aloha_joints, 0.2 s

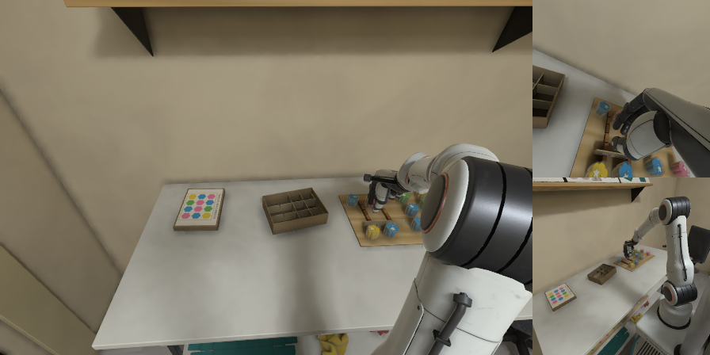R joints 31 14 107 22 25 -43, 635 -270 106, 6 1 -100, 95 -29 6, 12, tips 21 49 177, 34 83 178, 9 83 177, -14 57 94, -31 56 85. Torso joints 418. Base. Camera 28 151 699, 80 -4 -60, -5 -100 0
[0.539, 0.249, 1.875, 0.389, 0.436, -0.748, 0.09, 0.021, 0.049, 0.177, 0.034, 0.083, 0.178, 0.009, 0.083, 0.177, -0.014, 0.057, 0.094, -0.031, 0.056, 0.085, 0.418, 0.000, 0.000, 0.000]

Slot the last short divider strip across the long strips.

[0.629, 0.302, 1.808, 0.541, 0.558, -1.105, 0.09, 0.021, 0.049, 0.177, 0.034, 0.082, 0.178, 0.009, 0.083, 0.177, -0.014, 0.057, 0.093, -0.030, 0.055, 0.084, 0.418, 0.000, 0.000, 0.000]
